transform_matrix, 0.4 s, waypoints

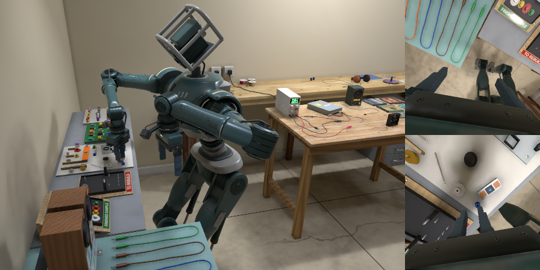R 332 -168 58, 1 1 -100, -80 -60 -1, 24. L 283 289 232, 0 0 -100, 0 -100 0, 110. Base. Camera 647 1144 755, -45 -79 -41, -87 49 0
right matrix: 0.603 -0.798 0.008 0.332 -0.798 -0.603 0.005 -0.168 0.000 -0.009 -1.000 0.058; gripper: 0.024
left matrix: 1.000 0.001 -0.005 0.283 0.001 -1.000 -0.002 0.289 -0.005 0.002 -1.000 0.232; gripper: 0.110
base: 0.000 0.000 0.000

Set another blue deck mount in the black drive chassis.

right matrix: 0.570 -0.822 0.003 0.321 -0.822 -0.570 0.002 -0.176 0.000 -0.004 -1.000 0.040
left matrix: 1.000 0.001 -0.005 0.284 0.001 -1.000 -0.001 0.289 -0.005 0.001 -1.000 0.233
